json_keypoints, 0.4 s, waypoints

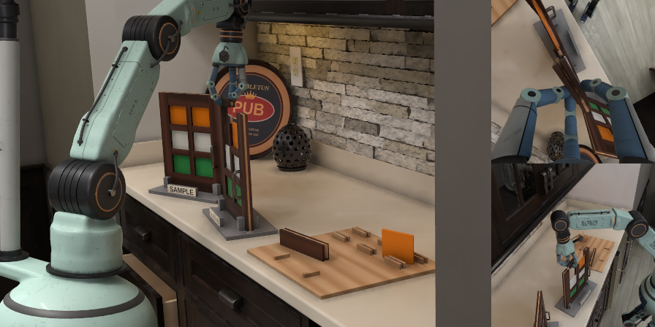R 526 90 315, -12 4 -99, -1 100 4, 12, tips 0 -12 142, 21 9 147, -7 -1 140. Base. Camera -1045 -1320 615, 74 64 -22, 65 -76 -5
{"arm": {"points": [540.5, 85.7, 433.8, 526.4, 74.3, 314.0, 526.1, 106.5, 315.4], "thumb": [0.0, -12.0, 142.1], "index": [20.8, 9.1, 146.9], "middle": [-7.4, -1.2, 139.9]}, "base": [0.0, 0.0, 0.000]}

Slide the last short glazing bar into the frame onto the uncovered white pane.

{"arm": {"points": [539.2, 85.1, 430.4, 526.4, 80.4, 310.7, 526.6, 100.3, 311.6], "thumb": [0.0, -6.1, 138.9], "index": [-2.1, -3.0, 133.8], "middle": [1.9, 0.0, 135.9]}, "base": [0.1, -0.2, 0.000]}
